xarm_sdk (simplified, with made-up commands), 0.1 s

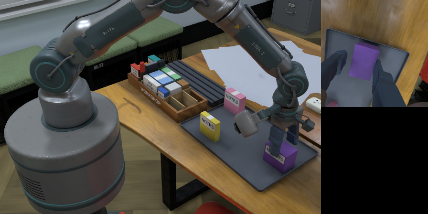R 311 -570 831, 0 1 -100, -93 36 0, 65. Base. Camera -513 -756 1556, 66 48 -58, 57 -82 -3
arm.set_servo_cartesian([310.8, -569.6, 830.6, 179.7, 0.3, -110.9])
arm.set_gripper_position(616)
base.move(0.0, 0.0, 0.0)

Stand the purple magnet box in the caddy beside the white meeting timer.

arm.set_servo_cartesian([310.3, -569.9, 831.1, 180.0, 0.6, -110.9])
arm.set_gripper_position(474)
base.move(0.1, -0.1, 0.0)
